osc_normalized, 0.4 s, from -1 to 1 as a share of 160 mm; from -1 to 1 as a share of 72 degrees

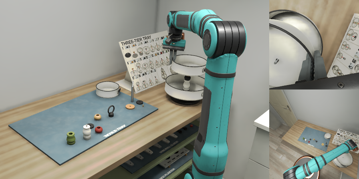R 653 87 951, 0 0 -100, 27 96 0, 4. Camera -835 310 1497, 90 -2 -43, 0 -100 4

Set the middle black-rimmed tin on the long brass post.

[-0.003, 0.007, -0.002, 0.000, 0.000, 0.000, 1.00]
